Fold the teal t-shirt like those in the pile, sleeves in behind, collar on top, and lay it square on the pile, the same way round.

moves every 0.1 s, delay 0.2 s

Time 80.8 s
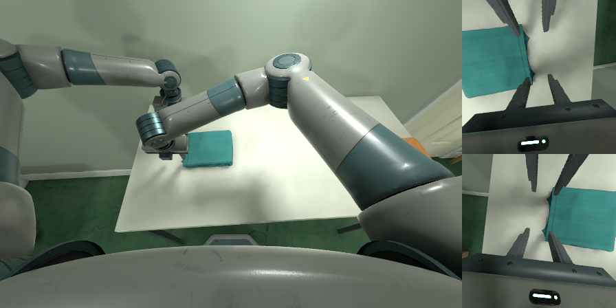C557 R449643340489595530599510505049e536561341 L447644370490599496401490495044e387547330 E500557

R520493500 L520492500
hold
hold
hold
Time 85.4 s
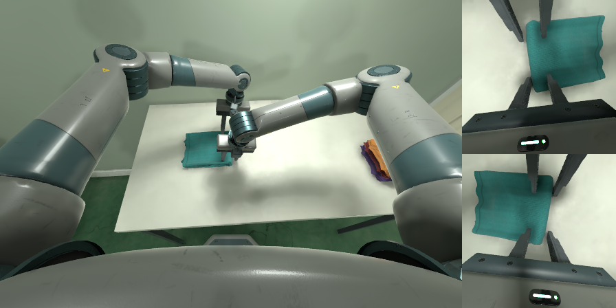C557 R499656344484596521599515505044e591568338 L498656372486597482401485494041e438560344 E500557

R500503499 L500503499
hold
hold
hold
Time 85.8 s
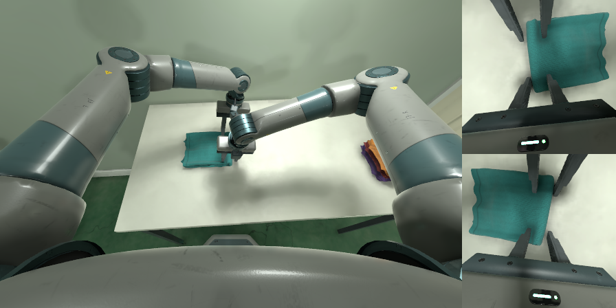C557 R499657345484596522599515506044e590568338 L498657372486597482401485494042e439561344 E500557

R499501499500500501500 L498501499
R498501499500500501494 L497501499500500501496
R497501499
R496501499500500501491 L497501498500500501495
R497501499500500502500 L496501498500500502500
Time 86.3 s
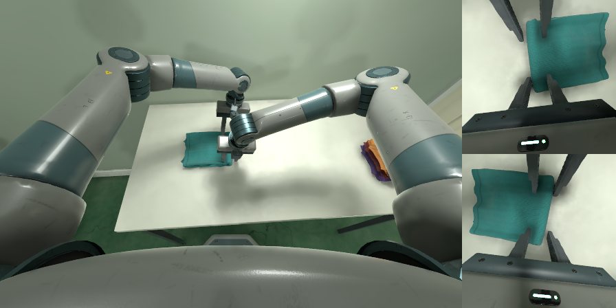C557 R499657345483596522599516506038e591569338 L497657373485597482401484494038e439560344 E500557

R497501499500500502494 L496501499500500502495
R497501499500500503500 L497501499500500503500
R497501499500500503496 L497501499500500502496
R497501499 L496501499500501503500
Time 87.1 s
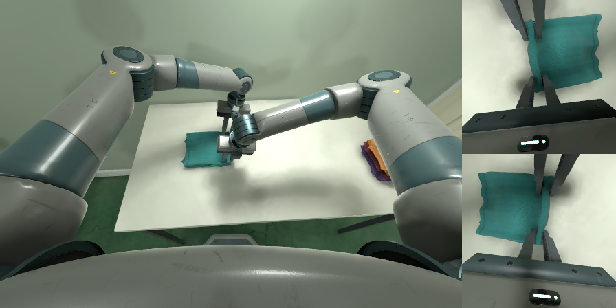C557 R497657345478595522597522505021e593571337 L495657372479596482403478495022e441560344 E500557

R497501499500500502494 L496500499500500503494
R497501498 L496500499
R498501499 L496501499
L497501499500500500493
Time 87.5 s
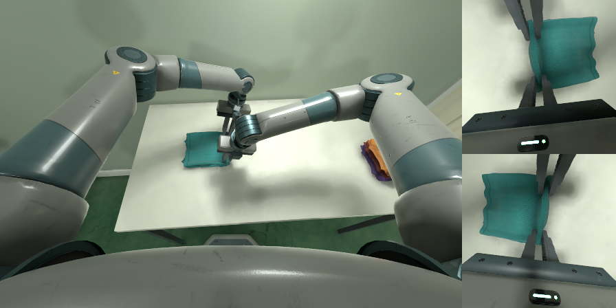C557 R496657345474594521597525505014e595572336 L494657372476595482403474495014e443560344 E500557

L498501499500500500493
R499501499500500500493 L499502499500500500495
R499501499500500500493 L499502499500500500495
R500502499500500500495
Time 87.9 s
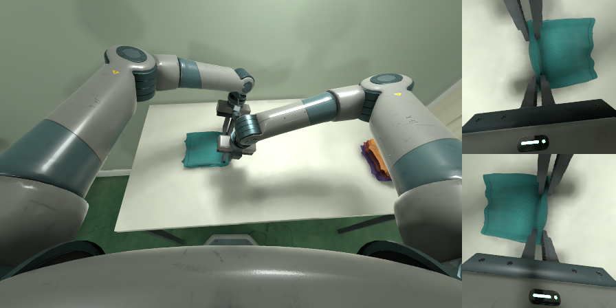C557 R496657345474594521597525505010e594572336 L494657372475595482404474495008e443560344 E500557

R500502499500500500495
R500502499500500500495
hold
hold
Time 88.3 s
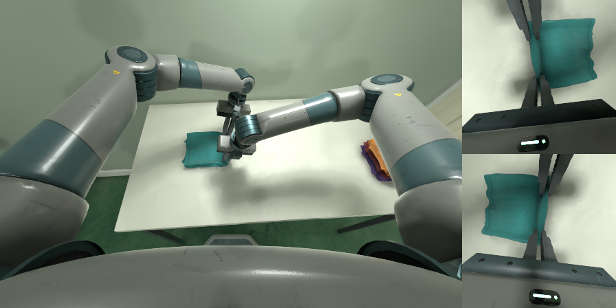C557 R495657345473594521596526505009e595572336 L494657372475595481404474495008e443560344 E500557

R499498499 L498498499
R499494498499500498500 L497494499500500499500
R498489498 L496489499
R497485499500500498500e494486505 L495485499500500499500e493489500
R496481499e493483505 L495481499500500499500
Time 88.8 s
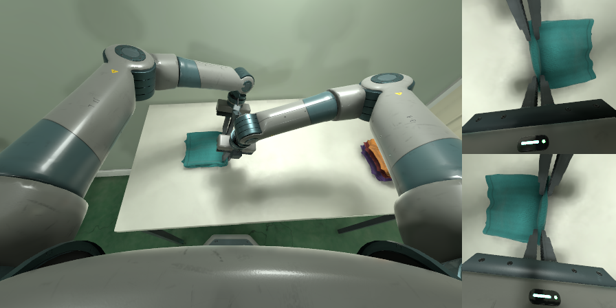C557 R495655344474594521597525505008e594570337 L494655372476595481403475495008e441559344 E500557

R495478498500500499500e492483505 L495478499500500498500
R494476498500500498500 L494476499500500498500
R492475498500500498500 L493475498500500498500
R491473499500500497500 L491474498500500498500
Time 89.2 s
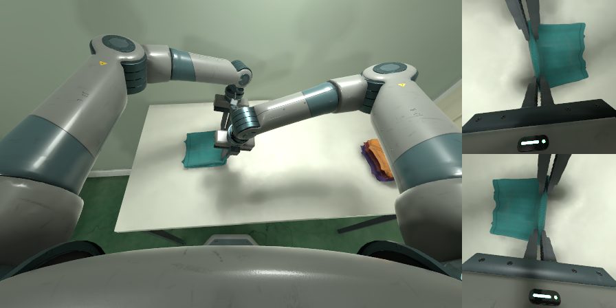C557 R494648344476595521597523505008e591564338 L492648372478596482403477495007e437553345 E500557

R490473498500500497500 L489472499500500497500
R487472498500500496500 L488472498500500497500
R486472498500500496500e478477507 L486471498500500496500e479482498
R484471498501500496500e475474507 L485471498500500496500
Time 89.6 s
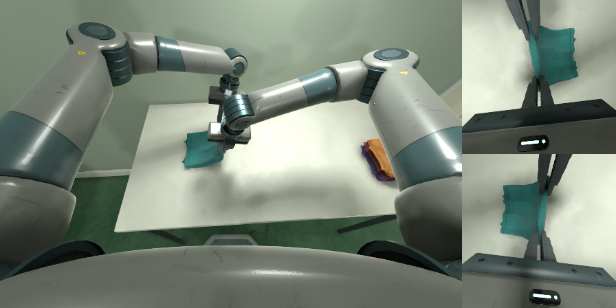C557 R490638344480596521598520505008e586558341 L488638372481597482402480495007e430548344 E500557

R484471498501500496500 L483471498500500496500
R484471498500500496500 L484471498500500496500e474486494
R485470498500500495500 L485470498500500496500e476484494
R486470498500500495500 L487471498500500495500e478484494
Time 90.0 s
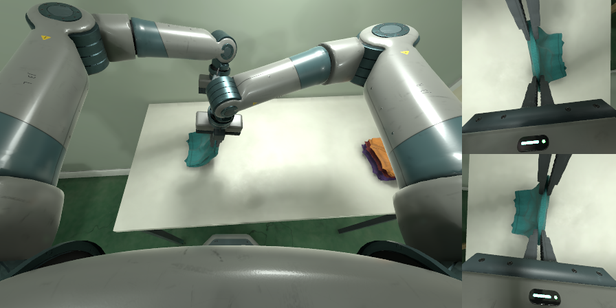C557 R485627343485596521599515505008e577547343 L483626371486597482401485495007e420540342 E500557

R488472497501500496500 L488472497500500496500
R489472497501500496500 L489471497500500496500
R491473497501500496500 L490472497500500496500
R491474497500500496500 L491474497500500496500
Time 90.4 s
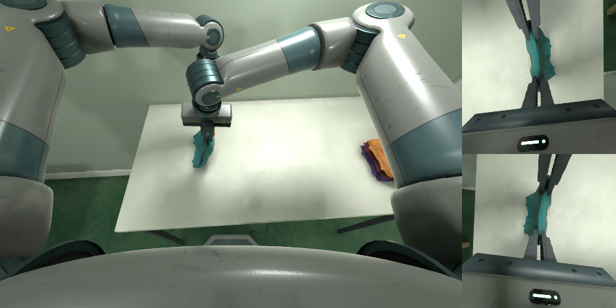C557 R480618343490597522599509505008e569539343 L478618371492598483401491495007e412535340 E500557

R492475497500500496500 L492476497500500496500
R493477497500500496500 L494478497500500497500
R495479497500500496500 L494479497500500497500
R495482497500500497500 L495482497500500497500
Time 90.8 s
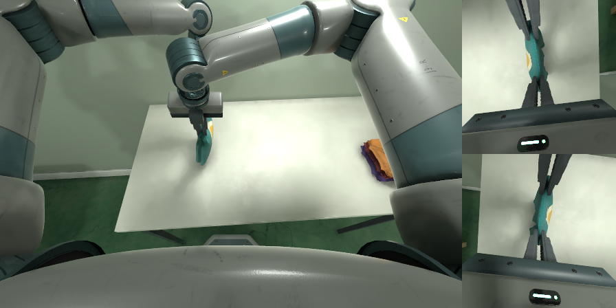C557 R477609342495597522600504505008e563532343 L475609370497598483400496495007e406532337 E500557

R496484497500500497500 L496484497500500497500e491493495
R497487497 L497486497
R498489497501500498500 L498489498500500499500
L500493498500500499500
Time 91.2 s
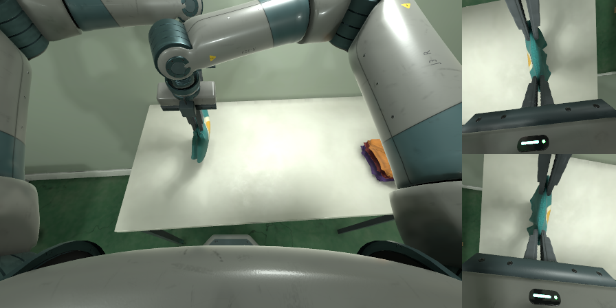C557 R475603342499598522600500505008e559528342 L473603370500599483400499495007e402529335 E500557

hold
L501498499
R501499499
hold
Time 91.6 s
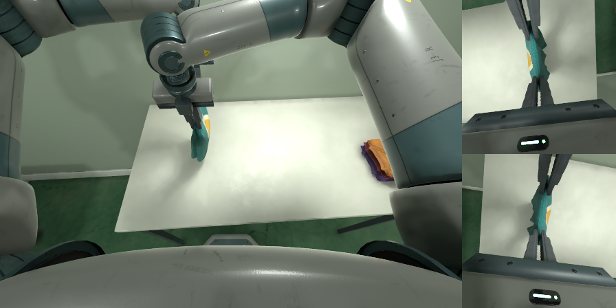C557 R475602342500597523600499505008e557527342 L473602369501599483400500495007e401528335 E500557

hold
hold
hold
hold
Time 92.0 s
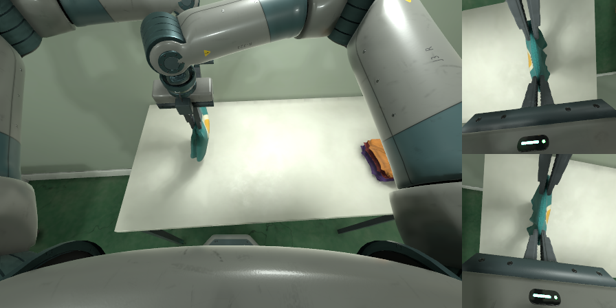C557 R474602342500597523600499505008e557527342 L473601369501598483400500495007e401528335 E500557

hold
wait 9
R503498499500498500500 L501498499500498500500
R505496499500496500500 L501496499500496500500
R508494499500494500500 L502495499500494500500
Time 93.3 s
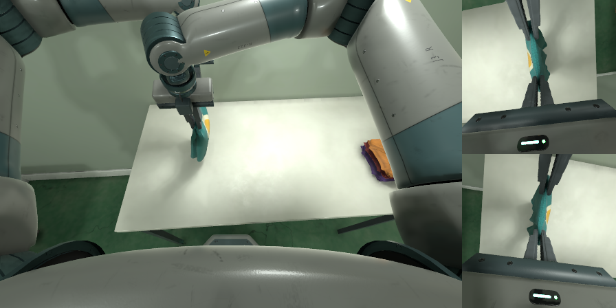C557 R475602342500597523600499506008e558527342 L473601369501598483400500494007e401528335 E500557

R510493499500493500500 L503494498501493500500
R511493499500492500500 L503493498501492500500
R512493499500491500500 L503492498500490500500
R514492500500489500500 L503491497500489500500
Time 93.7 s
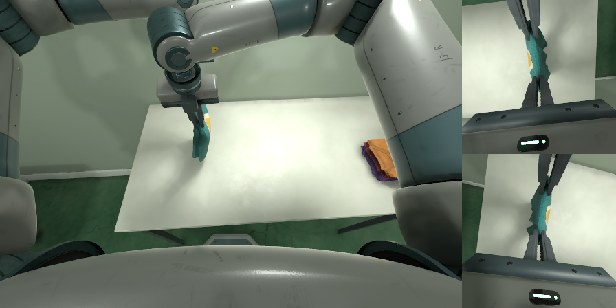C557 R477600342497597523599499514008e562526342 L473600369502599483401500486007e400527334 E500557

R515491500499488500500 L503491497500488500500
R517491500499487500500 L504490496500487500500
R517490500500486500500 L504490496500486500500e500492498
R518490500500484500500 L504490495500484500500
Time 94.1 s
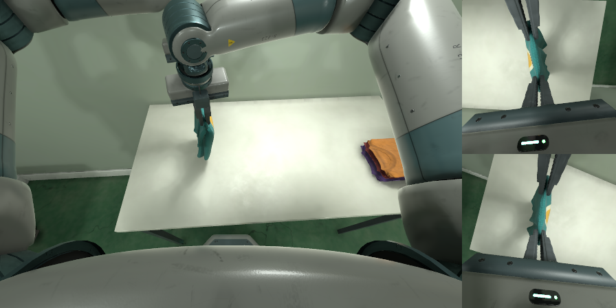C557 R482597342494598521596500528008e570525341 L474597369505599484404500471007e399526333 E500557

R518490501500483500500 L503490495500484500500
R519490502500483500500 L504489494500483500500
R519490502500482500500 L504490494500482500500
R519490503500481500500 L504490493500481500500
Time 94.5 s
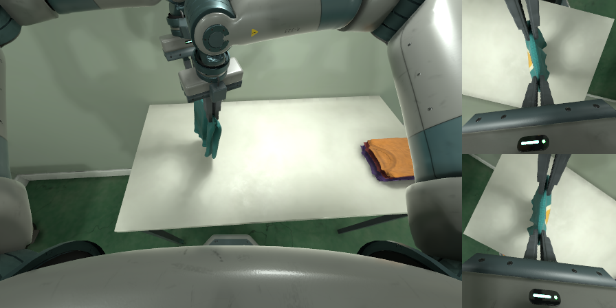C557 R489594343490597520588500547008e580525340 L475593367508599485412500453007e398522332 E500557

R520491503500481500500 L504491492500480500500
R519492504500480500500 L505491491500480500500e496490495
R519492504500480500500 L505492490500480500500e497489495
R518492504500480500500 L505492490500480500500
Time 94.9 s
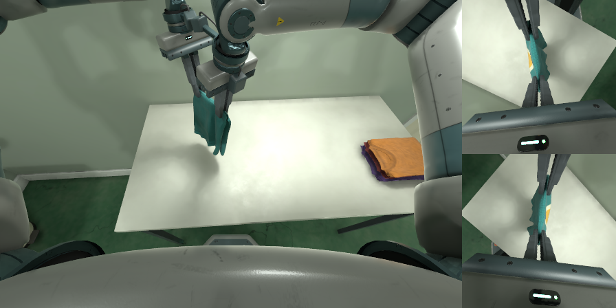C557 R496590344485597517574500567008e590527338 L477591365511599487426500433007e396519330 E500557

R518492505500480500500 L505492490500480500500
R517492505500480500500 L505493489500480500500
R516493506500480500500 L505493489500480500500
R515494505500480500500e517505494 L506493488500480500500
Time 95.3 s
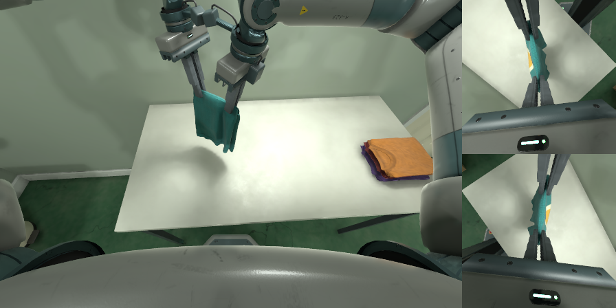C557 R502588347481597512555500584008e599529335 L478588362514599491445500416007e394515328 E500557

R514494506500480500500 L506493488500481500500
R512494505501481500500 L506494489500481500500e500488495
R511495505501482500500 L506495489500482500500e501487495
R510496505500483499500 L506496489500483500500
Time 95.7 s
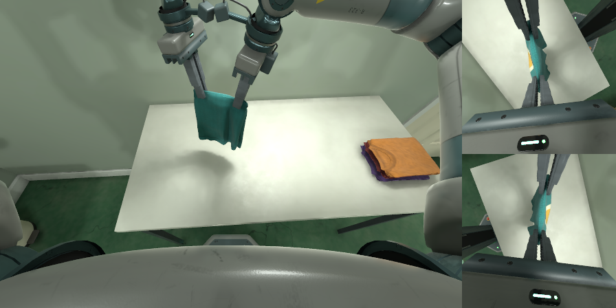C557 R507586349479597507532500595008e605531333 L480586358516599495468500405007e393511326 E500557

R510496505500484499500 L506495489500485500500
R508496504500486500500 L506496490500486500500
R507497504500487500500 L506497491500487500500
R506497503500488500500 L505498492500488500500
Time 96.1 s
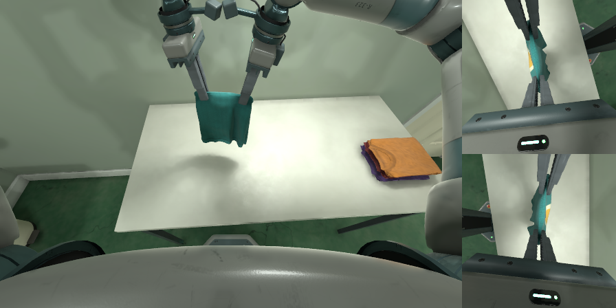C557 R510585351478597503512500599008e607532332 L483585354517599498487500401007e393507324 E500557

R505498503500489500500 L504498492500489500500
R504498502500491500500 L503497494500491500500
R503498501501493500500 L503497494500493500500
L502498496
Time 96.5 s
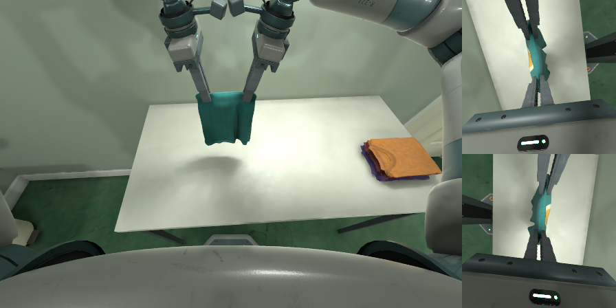C557 R512584353477597500499500600008e608534332 L484584352517599501501500400007e394505323 E500557

L501499497500498500500
R500499499500499500500
hold
hold
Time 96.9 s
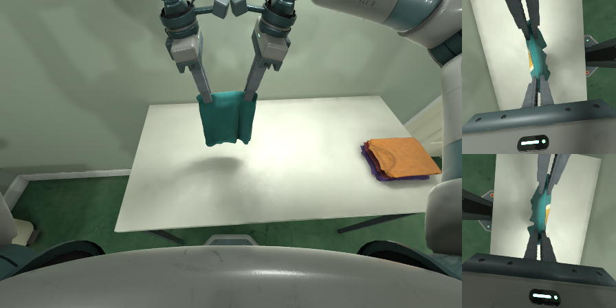C557 R513584353477597500495499600008e608534332 L485584351517599501505500400007e394504323 E500557

hold
L500499499
hold
R499499498 L499499499
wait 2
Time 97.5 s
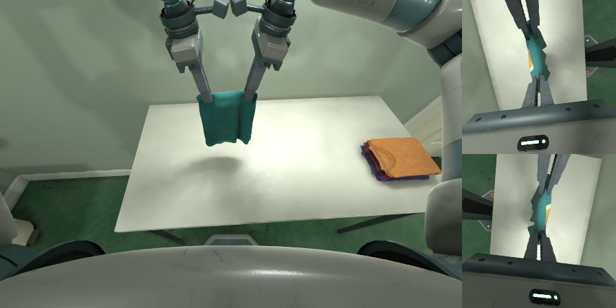C557 R513584353477597499495500600008e608534332 L485584351517599501505500400007e394504323 E500557

hold
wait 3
B500498500
B500494500
B499487500
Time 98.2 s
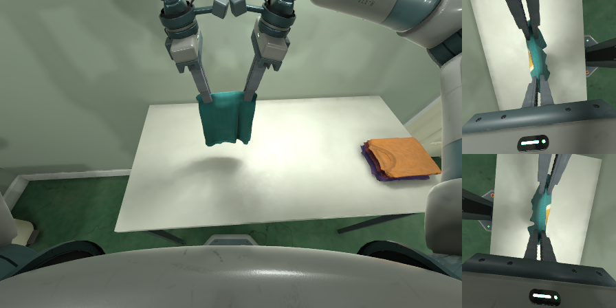C557 R512584353477597499495500600008e608534332 L485584351517599501505500400007e394504323 E500557

B499480500
B498473500
B498466500
B498460500
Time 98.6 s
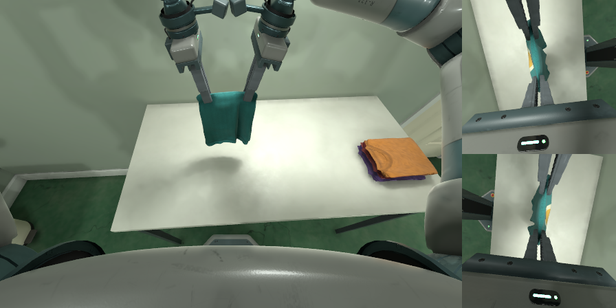C557 R513584353478598499495500600008e611534332 L485584351517599501505500400007e397504323 E500557

B498454500
B497449500
B497445501
B497441501
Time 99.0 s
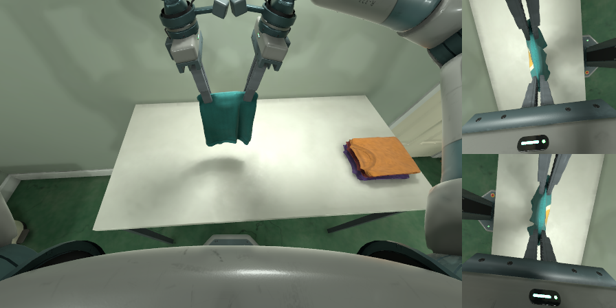C557 R513584353478597499495500600008e612534332 L485584351517599501505500400007e397504323 E500557

B496436500
B496433500
B496431500
B496429500
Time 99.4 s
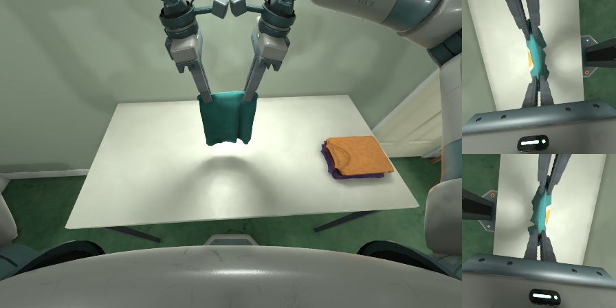C557 R513584353478597499495500600008e612534332 L485584351517599501505500400007e398504322 E500557

B496428500
B497428500
B497428500
B496429501
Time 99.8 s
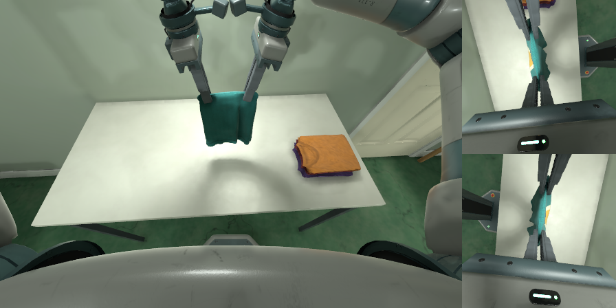C557 R512584353477597499495499600008e612534332 L485584351517599501505500400007e398504323 E500557

B496431501
B496433500
B496436500
B496440500
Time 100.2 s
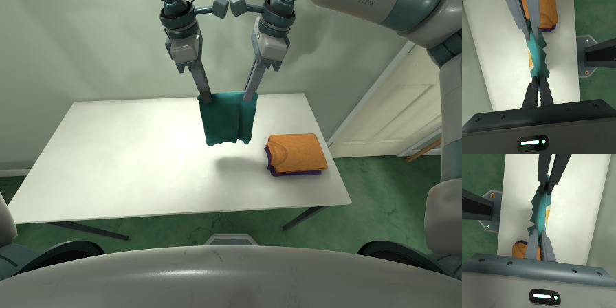C557 R512584353477597499495500600008e612534332 L484584351517599501505500400007e397504323 E500557

B497444500
B498449500
B498454500
B498460500
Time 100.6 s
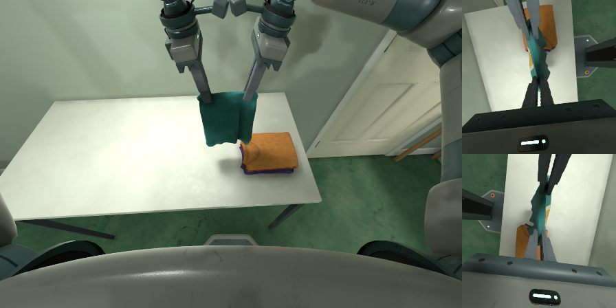C557 R512584353477597499495499600008e610534332 L484584351517599501505500400007e396504323 E500557

B498466500
B498472500
B499479500
B499486500
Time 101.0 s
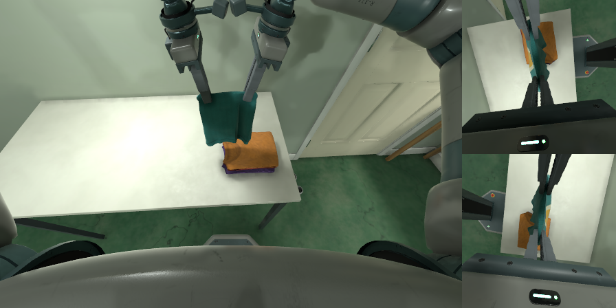C557 R512584353477597499495500600008e609534332 L484584351516599501505500400007e394504323 E500557

B500493500
hold
hold
hold
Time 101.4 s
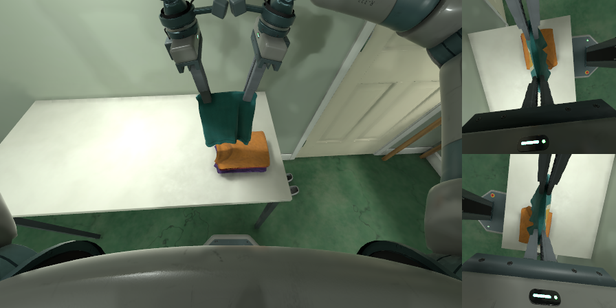C557 R512584353477597499495499600008e607534332 L484584351516599501505500400007e393504323 E500557

hold
hold
hold
hold
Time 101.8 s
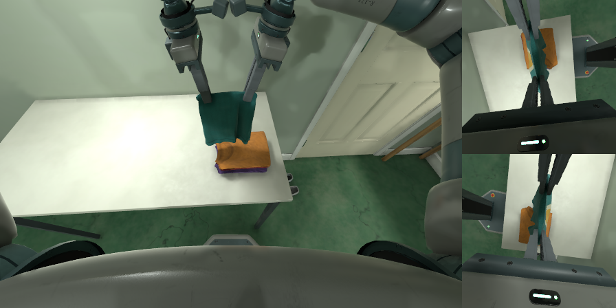C557 R513584353478597499495500600008e608534332 L485584351517599501505500400007e394504323 E500557

hold
hold
hold
hold
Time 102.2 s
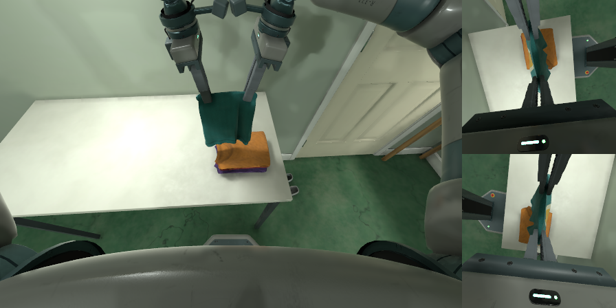C557 R513584353477597499495500600008e608534332 L485584351517599501505500400007e394504323 E500557

hold
hold
hold
hold
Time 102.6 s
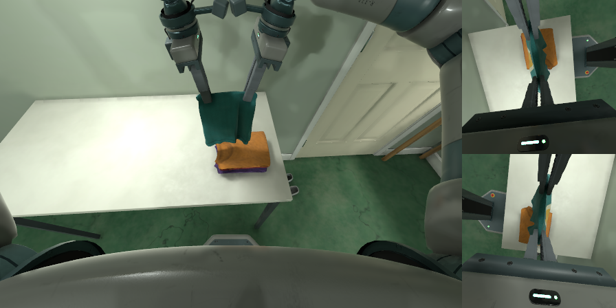C557 R512584353477597499495500600008e608534332 L485584351517599501505500400007e394504323 E500557

hold
hold
hold
hold
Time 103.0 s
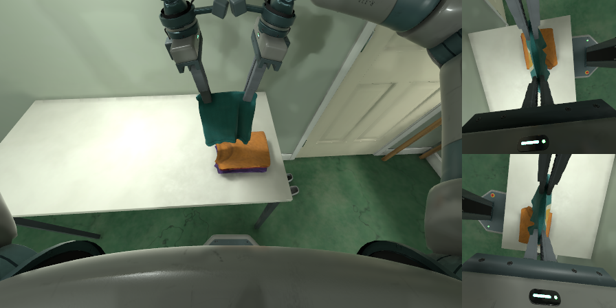C557 R512584353477597499495500600008e608534332 L485584351517599501505500400007e394504323 E500557

hold
hold
hold
R498499499500498500500 L498499498500498500500
R496499500500496500500 L497499496500496500500
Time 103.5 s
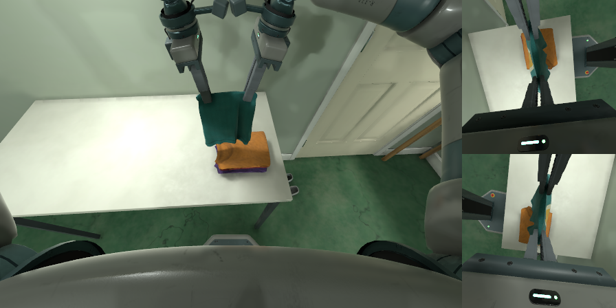C557 R512584353477597499495500600008e608534332 L485584351517599501505500400007e394504323 E500557

R494499501500493500500 L495499495500494500500
R493499502500492500500 L493499494500492500500
R492499502500491500500 L492499493500491500500
R491499502500490500500 L492499493500490500500
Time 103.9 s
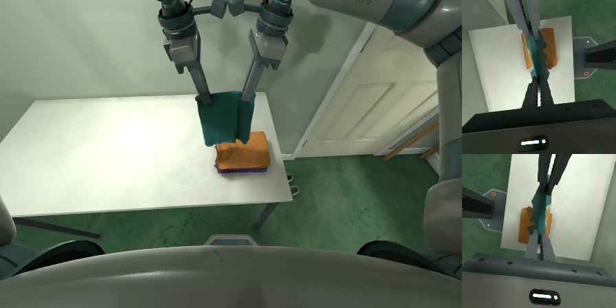C557 R511584353477597498489500599007e606534333 L483584350517599502510500401007e392503322 E500557

R489500502501489500500 L491499492500489500500
R488500503501488500500 L491499492500488500500
R486500504500486500500 L490499491500486500500
R485499504500485500500 L490499490500485500500e494492491
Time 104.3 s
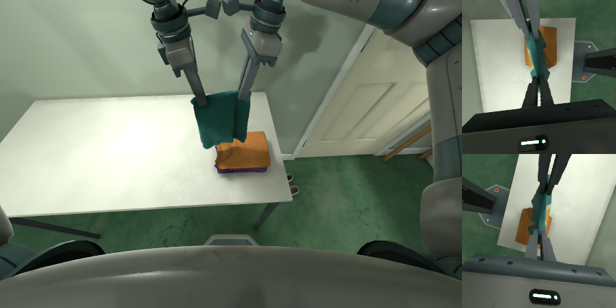C557 R507584355478597495477499597007e602535335 L480584348516599504523500403007e389502319 E500557

R484499504500484500500 L489499490500484500500
R484499504501484500500 L490500490500484500500
R482499504501483500500 L490499489500483500500
R482499504501482500500 L490500489500482501500
